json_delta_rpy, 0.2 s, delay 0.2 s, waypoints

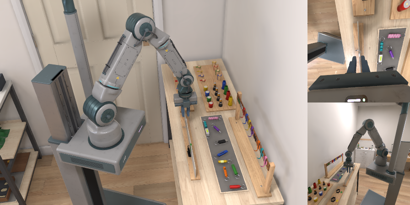R 345 319 110, 0 0 -100, 91 41 0, 14. Base. Camera 685 -926 1218, -30 73 -62, 94 32 -7

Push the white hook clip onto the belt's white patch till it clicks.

{"arm": {"position": {"x": 2.7, "y": 1.6, "z": -19.2}, "rotation": {"roll": 0.0, "pitch": 0.1, "yaw": -0.2}}, "base": {"forward": 0.2, "left": 0.0, "turn_left": 0.0}}
